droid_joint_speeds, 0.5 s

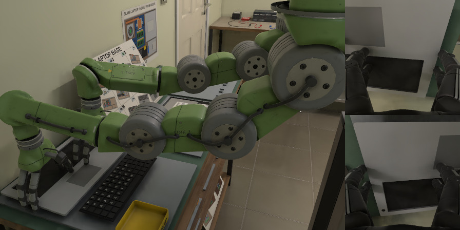R joints -23 52 14 32 146 117 75, 643 60 842, 0 11 -99, 2 99 11, 126, tips 18 -73 146, 18 70 147, -18 70 147, -18 -73 146. L joints 8 43 25 33 142 127 37, 665 249 842, 0 -11 -99, 2 99 -11, 126, tips 19 72 146, 18 -70 147, -18 -70 147, -18 72 146. Torso joints 638. Base. Camera 122 709 1392, 31 -82 -47, -94 -35 -1

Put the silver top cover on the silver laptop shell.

[0.00, 0.02, 0.00, -0.01, -0.01, 0.01, 0.00, 0.11, 0.000, 0.005, 0.002, 0.000, 0.000, 0.000, 0.000, 0.000, 0.000, 0.000, 0.003, 0.002, 0.00, -0.01, 0.03, 0.00, -0.02, 0.03, -0.02, 0.12, 0.000, -0.002, 0.000, 0.000, 0.000, 0.000, 0.000, 0.000, 0.000, 0.000, -0.003, 0.002, 0.000, 0.000, 0.000, 0.000]
